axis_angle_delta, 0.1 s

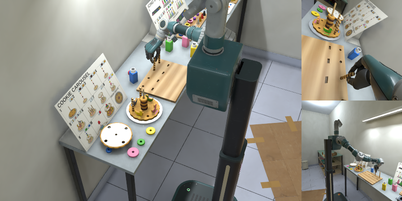R 497 -462 90, 0 0 -100, 55 84 0, 0, tips 15 34 124, 17 55 126, 6 44 71, -10 40 63, -21 40 57. Base. Camera -202 1114 1530, 29 -63 -72, -92 -40 -2

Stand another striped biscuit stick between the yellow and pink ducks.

position: -0.1 0.2 2.2; gripper: 0.0; thumb: 0.2 1.6 -0.5; index: 0.2 -1.8 -0.7; middle: 0.0 0.0 -0.2; ring: 0.0 0.0 -0.2; little: 0.1 0.0 -0.1
